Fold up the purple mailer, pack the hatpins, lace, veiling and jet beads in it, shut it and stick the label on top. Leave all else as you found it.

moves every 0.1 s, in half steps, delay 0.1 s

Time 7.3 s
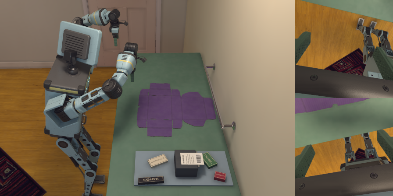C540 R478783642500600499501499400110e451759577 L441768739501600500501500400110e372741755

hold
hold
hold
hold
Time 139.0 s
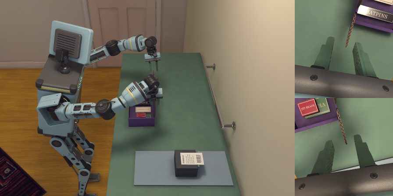C540 R515798589510597524600490500036e443774549 L514795678511596476401510496034e438768715

R499500498500500500500
hold
R501504502 L500504500
R502522506500500506500 L498522494500500506500
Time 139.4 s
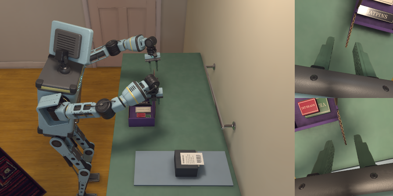C540 R515798589509596524600490501036e443774550 L514795678511596476401510496034e438768715

R501544510500498513500 L497542488500500513500
R501554512500498515500 L495556485499500517500
R501550512500498515500 L497550488500500515500
R500530508 L498530492500500508500
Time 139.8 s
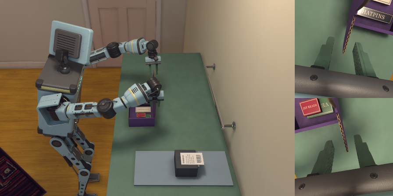C540 R515806590502597525600497502036e445777554 L513803676503597476400502496034e440772712

R499510504499500502500
L498500499
R500500500500500500464 L498500499500500500466
L500502500
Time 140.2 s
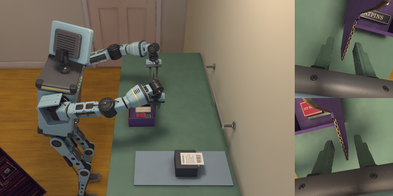C540 R515810592498597524600501502036e446779557 L513807675500597476400499496034e441774710

hold
hold
hold
hold
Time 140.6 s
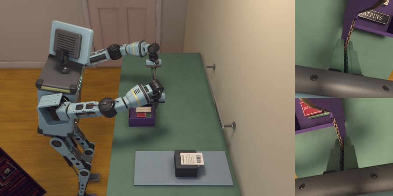C540 R516810592498597524600501502003e446779558 L513807675500597476400499496003e441774710

hold
hold
R496498499499510498500e496498474 L496500499499490498500e494492523
R489498499499518498500 L489500499499482498500
R484500501501528496500 L482500497499472496500
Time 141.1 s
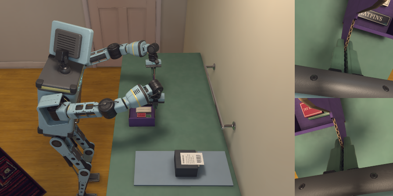C540 R515810592500597524600501498003e445779555 L512807675502597476400500491003e440773712

R482500501500534494500 L480502497499466496500
R480500502500536494500 L480502496498464494500
R480500504503538495500 L479502494498462494500
R482502503503538495500 L479502494497462497500e478488540
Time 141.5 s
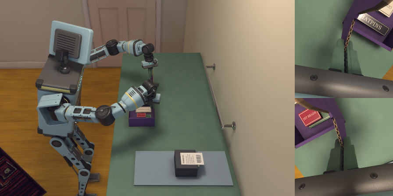C540 R511810592510597523596496474003e443781543 L508807675512597478406504467003e436772724

R483500505503538495500e487500464 L479504494497462497500
R481502506504538493500e488498466 L481504491496462495500
R481500508504538493500e487498470 L481504491496462495500
R484502509505538494500 L483504491497464497500
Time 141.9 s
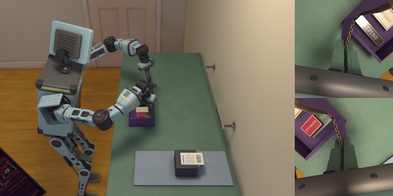C540 R507811593521596521585493448003e440782535 L504807673523595481419508442003e432770731

R484502509505538494500 L483506491495464497500
R482504510506538492500 L482506489494464495500
R482504510506538492500 L481508487496464493500
R483504511506536492500 L481508487494464493500
